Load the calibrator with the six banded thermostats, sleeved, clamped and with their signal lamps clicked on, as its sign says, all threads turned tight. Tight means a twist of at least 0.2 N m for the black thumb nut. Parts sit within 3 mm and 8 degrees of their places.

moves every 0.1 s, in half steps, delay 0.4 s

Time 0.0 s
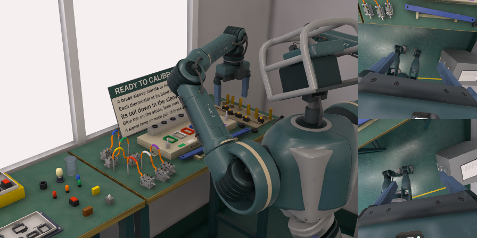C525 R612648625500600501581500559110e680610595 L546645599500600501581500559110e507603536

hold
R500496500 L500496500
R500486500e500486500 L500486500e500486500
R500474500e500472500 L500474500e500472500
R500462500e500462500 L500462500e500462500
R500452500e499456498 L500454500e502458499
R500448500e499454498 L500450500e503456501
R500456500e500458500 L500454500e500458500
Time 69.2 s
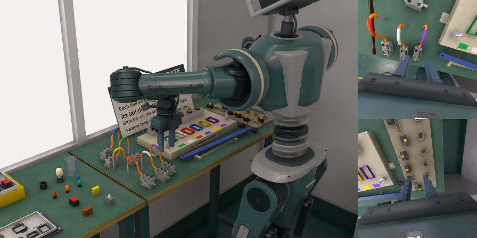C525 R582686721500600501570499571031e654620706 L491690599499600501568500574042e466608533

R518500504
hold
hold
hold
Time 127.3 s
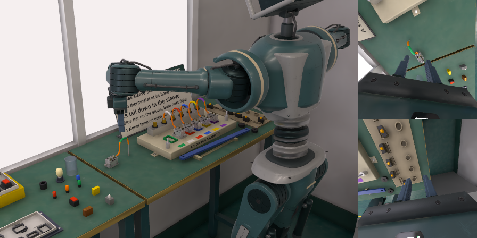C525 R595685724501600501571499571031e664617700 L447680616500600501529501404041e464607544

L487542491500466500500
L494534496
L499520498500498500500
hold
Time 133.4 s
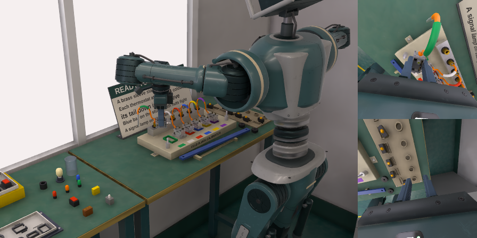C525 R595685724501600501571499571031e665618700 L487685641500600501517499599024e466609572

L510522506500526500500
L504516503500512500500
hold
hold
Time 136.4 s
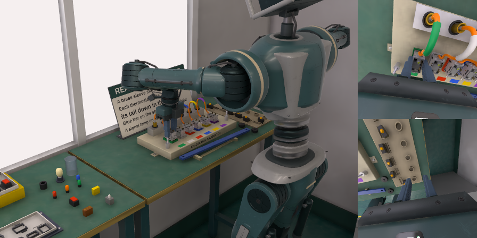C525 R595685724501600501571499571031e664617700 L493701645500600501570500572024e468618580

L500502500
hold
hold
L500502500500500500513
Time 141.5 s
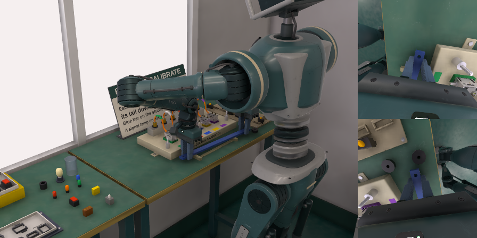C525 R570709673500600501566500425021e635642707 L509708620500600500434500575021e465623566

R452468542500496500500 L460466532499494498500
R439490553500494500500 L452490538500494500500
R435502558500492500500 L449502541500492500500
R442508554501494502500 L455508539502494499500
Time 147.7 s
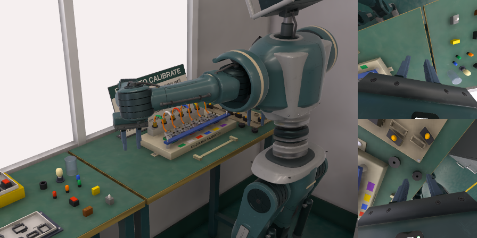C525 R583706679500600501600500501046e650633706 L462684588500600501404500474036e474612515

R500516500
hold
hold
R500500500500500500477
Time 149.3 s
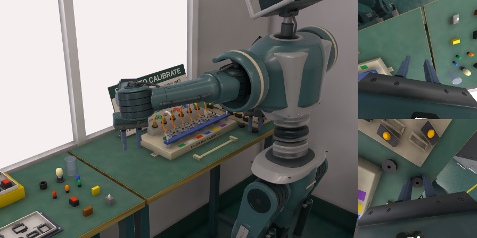C525 R583714679500600501600500501029e649635705 L462684588500600501404500474036e474612515

R447438471500488500500e430502522 L500500500
R429456462500482500500e401512521
R415474456500478500500e382520515
R406486451500478500500
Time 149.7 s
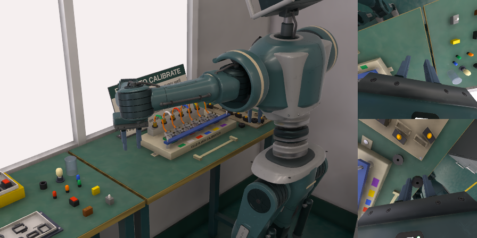C525 R579699678500600501600500503029e645632707 L462684588500600501404500474036e474612515

R405496450500478500500
R407500449500476500500
R404500448501476502500
R404500448499476503500
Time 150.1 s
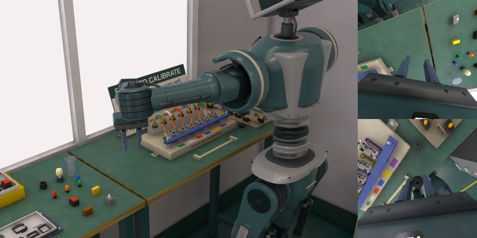C525 R562690669500600501598500518029e620636710 L462684588500600501404500474036e474612515

R405500450499476503500
R405500450500476500500
R405500450500478500500
R405500450501478502500
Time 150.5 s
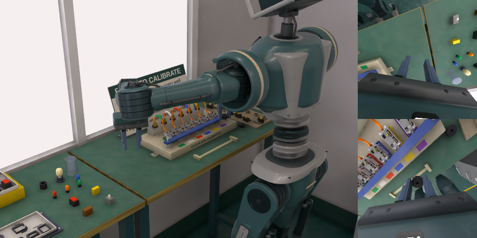C525 R544690659501600501595499532029e600639707 L462684588500600501404500474036e474612515

R405500450499476503500
R405500450499476503500
R406500451501478502500
R415504456501480502500
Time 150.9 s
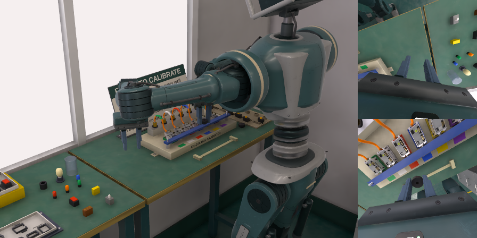C525 R520690646501600501586499551029e574638693 L462684588500600501404500474036e474612515

R427508463499482503500
R452516477499488503500
R475522490501494502500
R490516498
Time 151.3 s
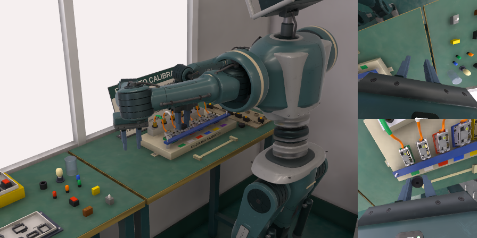C525 R500690635501600502576498565029e558634677 L462684588500600501404500474036e474612515

R497506499
hold
hold
hold
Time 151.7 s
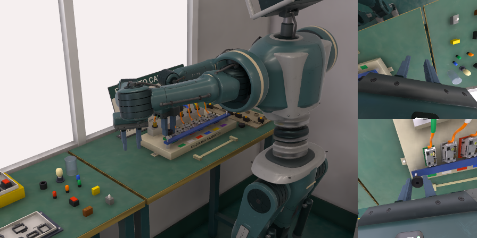C525 R491694630500600502571499571029e554634669 L462684588500600501404500474036e474612515

R498506501
R496510502
R496512502498498501500
R498512501
R500512500500500500500
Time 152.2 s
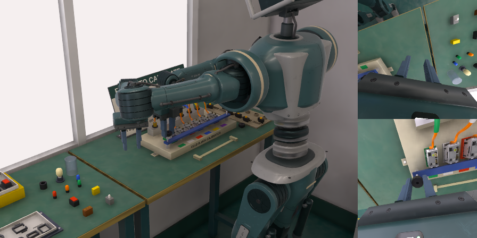C525 R490694631499600502571499571029e554635669 L462684588500600501404500474036e474612515

R500510500
R500510500
R500510500
R500506500
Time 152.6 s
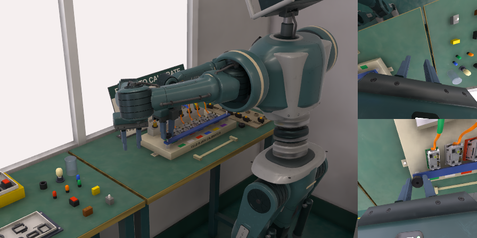C525 R490697631499600501570500571029e554636669 L462684588500600501404500474036e474612515

hold
hold
R500502500500500500513
hold
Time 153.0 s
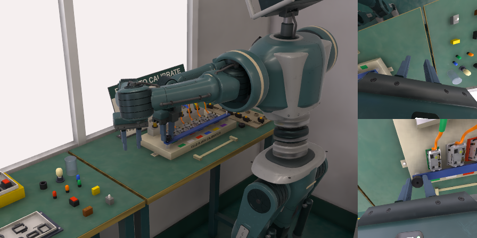C525 R490699631499600501570500571029e554637668 L462684588500600501404500474036e474612515

hold
hold
hold
R500500500
hold
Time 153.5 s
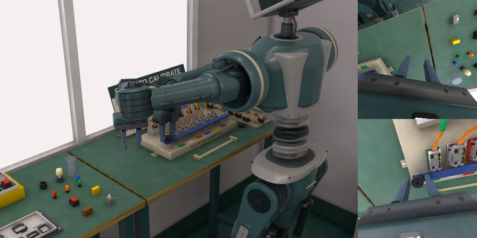C525 R490699631499600501570500571042e554637668 L462684588500600501404500474036e474612515

hold
R504476503500502500500
R512454510500506500504e505488520
R536458527500520500500
R561476545500534500500
R575488559500542500500
R581496562499546498500
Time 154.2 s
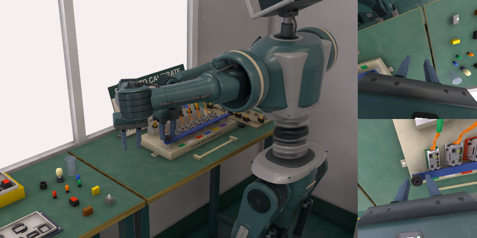C525 R491694632499600502572500570042e555635671 L462684588500600501404500474036e474612515

R581502562499548498500
R582502564499548498500
R581500562500546500500e583516557
R583502561500546500500
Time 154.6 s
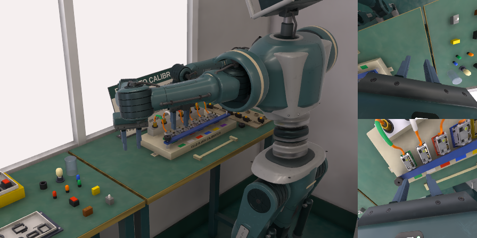C525 R506690643499600501589500546046e567637687 L462684588500600501404500474036e474612515

R583502561499546498500
R582500564499546498500
R581500562499546498500
R581500562499546498500
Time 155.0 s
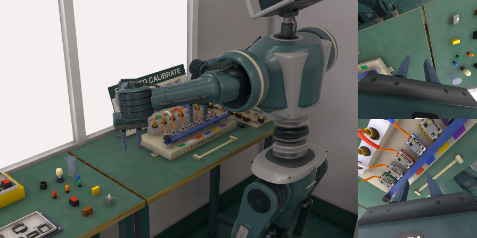C525 R524690657499600501599501511046e585640700 L462684588500600501404500474036e474613515

R581502562500546500500
R581500562500546500500
R581500562499546498500
R578504561499544498500
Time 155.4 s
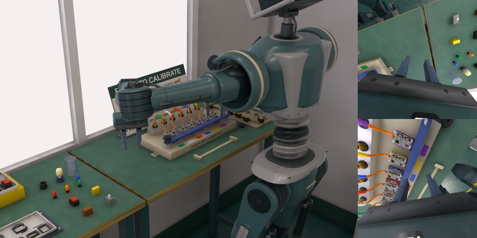C525 R542690671500600501597501476046e607639708 L462684588500600501404500474036e474612515

R573518555500540500500
R562536547502534499500
R538554530502522499500
R516562514499510498500
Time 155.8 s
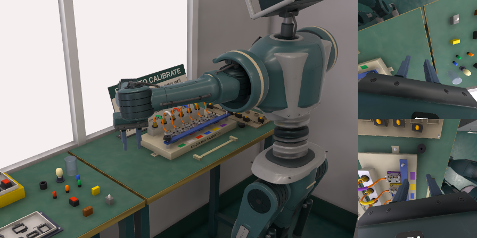C525 R560691684500600500583500444046e631636710 L462684588500600501404500474036e474612515

R504554504
R501538502500500500500
R500520500
hold
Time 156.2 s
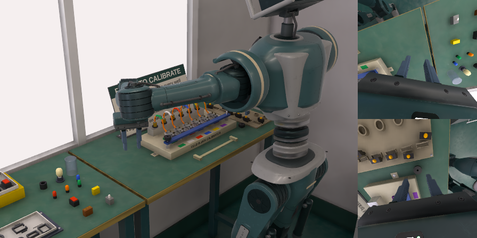C525 R570700691500600501572501430046e642635708 L462684588500600501404500474036e474612515

hold
hold
hold
R502518499
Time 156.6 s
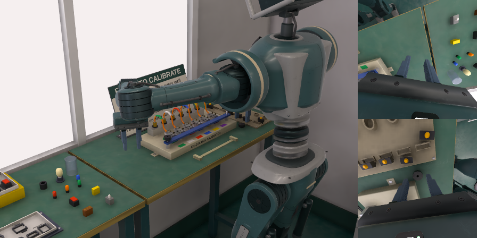C525 R570707692500600501571500430046e642638707 L462684588500600501404500474036e474612515

R504538500
R503540501
R501530502
R500516500
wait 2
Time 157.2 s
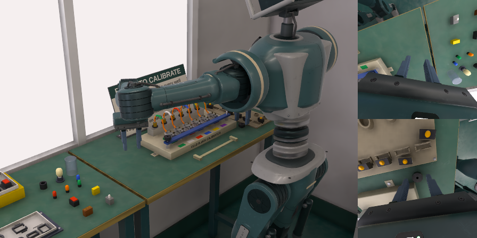C525 R570712692500600501571500430046e641640706 L462684588500600501404500474036e474612515

R500500500500502500478
hold
hold
hold
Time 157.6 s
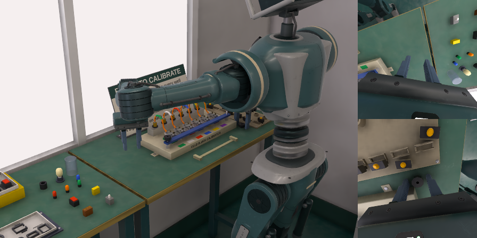C525 R570715692500600501572500430046e641641706 L462684588500600501404500474036e474612515

hold
hold
R500500500500498500494
hold
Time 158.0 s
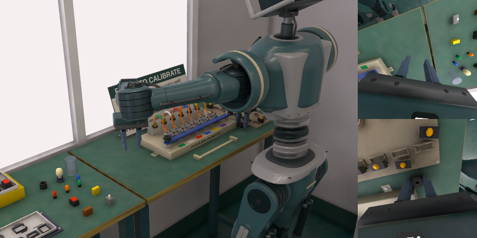C525 R570715692500600501571500429029e641641706 L462684588500600501404500474036e474612515

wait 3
R500472500 L510502515500476500504
R500442500 L523504531500450500500
R502426499 L532506546500432500500e480494544
R500422500 L538506553500420500500e477494552
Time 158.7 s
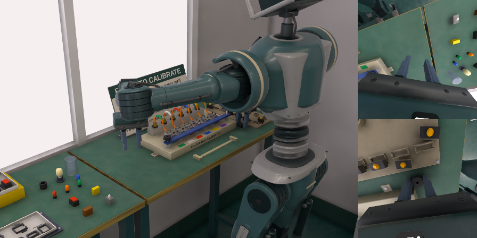C525 R570715692500600501572500430029e641641706 L462684588500600501404500474036e474612515

R498422501500488500500 L540506556501416502500e477496556
R494430501500472500500 L540506556501414502500e479500560
R487456502500448500500 L541506558500412500500e480500562
R480486501501426497500 L540508556500414500500e482504563
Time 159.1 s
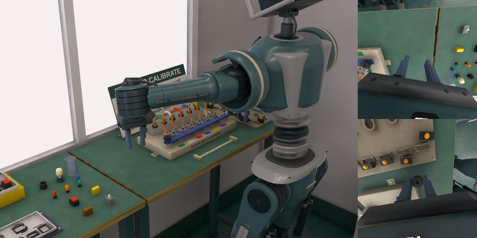C525 R570702692500600501571500430029e643635707 L467685595500600501421501438040e470612523

R479500502501416497500 L539508554500414500500e487500567
R477500503500414500500 L540506556500414500500e488504564
R479500504500416500500 L540504556500414500500e491510567
R479500504500414500500 L541506553500414500500e496508567
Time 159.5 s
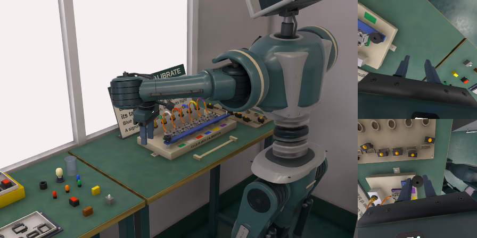C525 R568690692500600501589500454029e640632709 L476686608500600501475501403040e465612537

R479502502500414500500 L536508549500422500500e498504562
R479500502500414500500 L531506543500434500500e500506554
R480500501500414500500 L523506531501450502500
R479500502500412500500e478490505 L515508521501466502500
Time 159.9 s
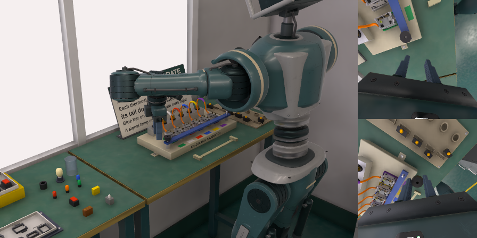C525 R563690693500600501599499517029e635632710 L485688620500600500539500408040e463613552

R479498502500414500500 L508504512502484499500
R479500504500416500500 L502502504
R483504502500424500500
R485506501502434499500 L500500500500500500500
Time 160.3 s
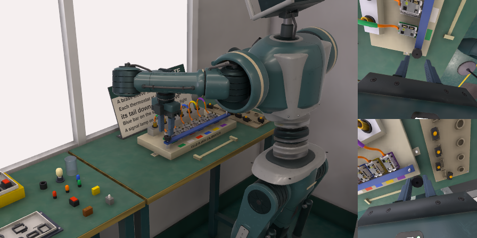C525 R559690693500600501568499574029e630631711 L491689628500600500575500434040e464614562

R489514501502454499500
R492524502500472500500
R498518501
R500506500
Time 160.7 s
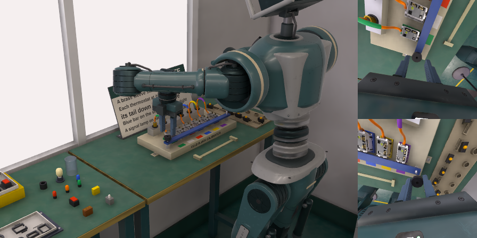C525 R555690694500600501514499599029e626630712 L491690629500600501578500437040e464614562

R500500500501500502500
hold
R500500500500500500500
hold
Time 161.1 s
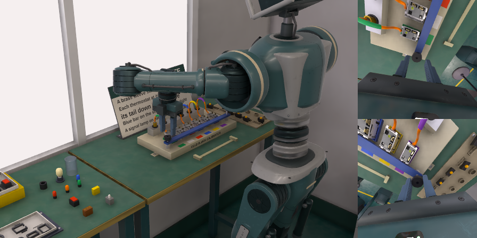C525 R553694694500600501496499600029e625632712 L491690629500600501578500437040e464614562

hold
R499504498
R499510498
R500512500
R500512500
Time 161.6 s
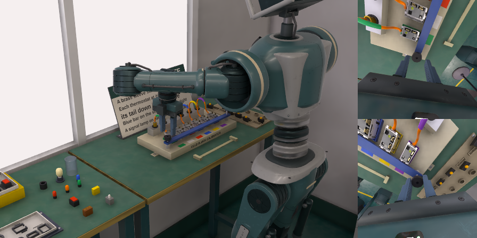C525 R553694694500600501495499600029e625632711 L491690629500600501578500437040e464614562

R500510500
R500510500
R500510500
R500510500
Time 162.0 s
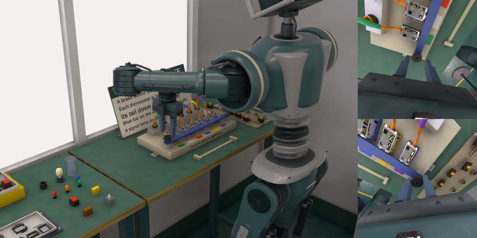C525 R553696694500600501495499600029e625633711 L491690629500600501578500437040e464614562

hold
hold
L498516501
L496532502
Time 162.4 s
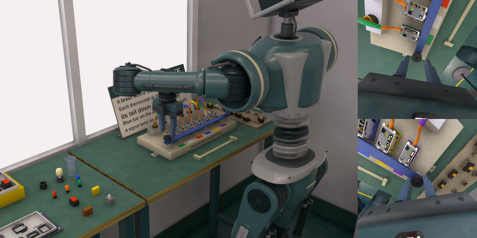C525 R553698694500600501495499600029e625633711 L491690629500600501578500437040e464614562

L498534501
L501528502
L500516500
hold
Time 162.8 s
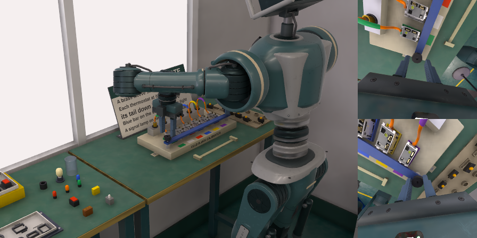C525 R553698694500600501495499600029e625633711 L491693629500600501578500437040e464616562

L500500500
L501500502500500500483
hold
L500500500
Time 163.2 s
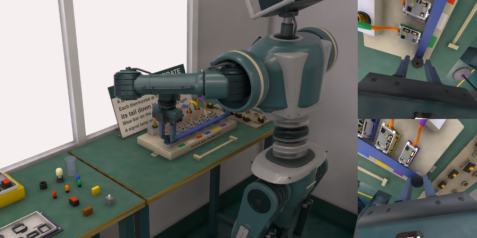C525 R553698694500600501495499600029e625633711 L491697629500600501578500437040e464618563

hold
hold
hold
R500502500500542500500 L500500500500542500500
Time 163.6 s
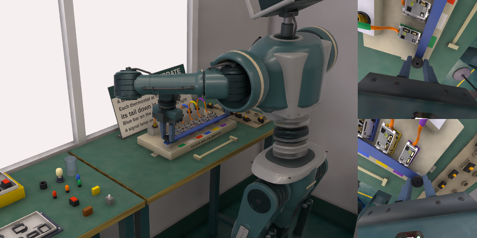C525 R553698694500600501495499600029e625633711 L491697629500600501578500437029e464618563

R500502500500586500500 L500500500500586500500
R500502500500600500500 L500500500500602500500
R500502500498602501500 L500500500500602500500
R500502500498602501500 L500500500500602500500e499486503
R500502500498602501500 L500500500500602500500
R500502500498604501500 L500500500500604500500
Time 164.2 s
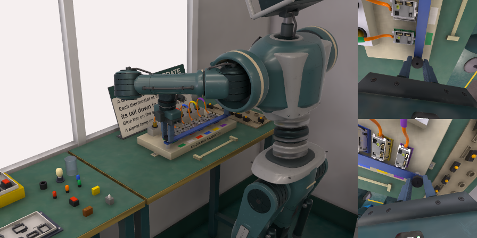C525 R553699694500600501536499593029e625635711 L491697629500600500546500411029e464618563

R499502498498604501500 L500500500499602498500
R499502498499604503500 L500500500499604498500
R499502498499604503500 L500500500500604500500e500488504
R499502498499604503500 L500500500500602500500
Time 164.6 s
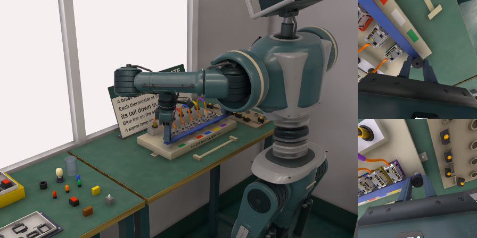C525 R553699694501600501591499542029e626638710 L491697629500600501470501405029e464616564

R499502498499602503500 L500500500499602498500
R497502499499602503500 L500500500499602498500
R497502499501604502500 L500500500500604500500e500492504
R498502501501604502500 L501500502499604498500
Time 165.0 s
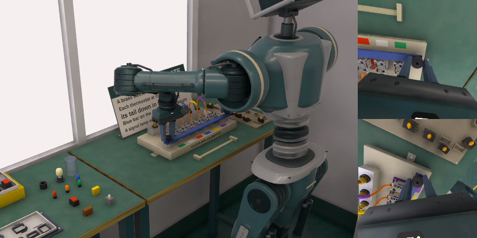C525 R553699694501600501594499465029e626641709 L491697629500600501411500454029e464614565

R498502501501602502500 L501500502499602498500
R498502501501604502500 L501500502500604500500
R498502501501604502500e503510496 L500500500499604498500e500490504
R498502501501604502500 L500500500499604498500
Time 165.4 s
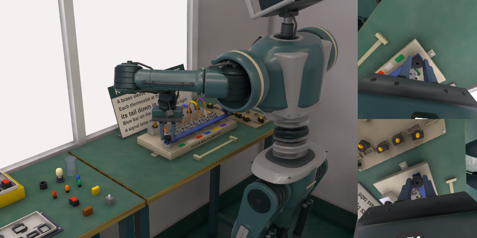C525 R553699694501600501543500410029e626644707 L491697629500600501404500529029e464613565

R496502502501602502500 L500500500499602498500
R496502502501602502500 L500500500499602498500
R497502504501604502500 L501500502499604498500e502490508
R499502503501604502500 L501500502499604498500
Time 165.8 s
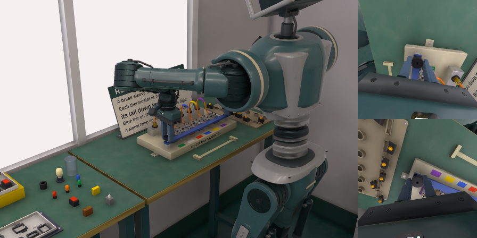C525 R553699693501600500467500406029e627647706 L491697629500600501454499589029e464611566

R499502503501604502500 L500500500500604500500
R499502503501604502500 L500500500498602501500
R499502503501604502500 L500500500498602501500
R500502504500604500500 L500500500500604500500
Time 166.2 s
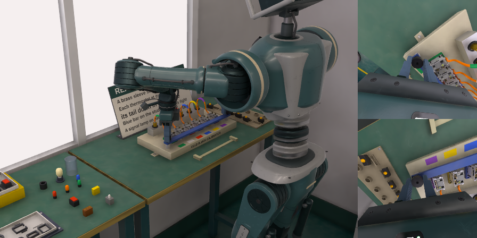C525 R553699693501600500411501455029e627650704 L491697629500600501529499596029e464610567

R500502504500604500500 L500500500500604500500e502492504
R500502504501604502500 L500500500498604501500
R500502504500596500500 L500500500498594501500
R500502504500562500500 L500500500500560500500
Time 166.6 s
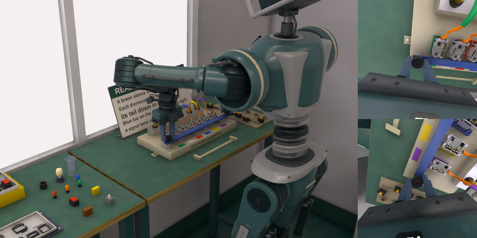C525 R553699693500600500405500530029e627655701 L491697629500600501588499548029e464610567

R500502504501522502500 L500500500500520500500
hold
hold
R500500500500500500500
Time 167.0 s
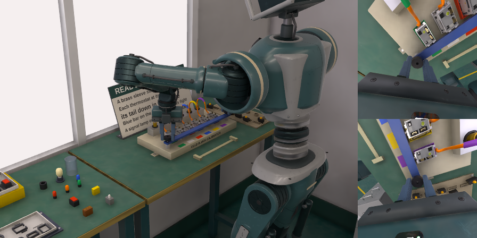C525 R553699693500600501448500585029e626660699 L491698629500600501598500478029e465609567

hold
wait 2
R500500500500500500510 L500500500500500500510
R500500500500500500508 L500500500500500500508
hold
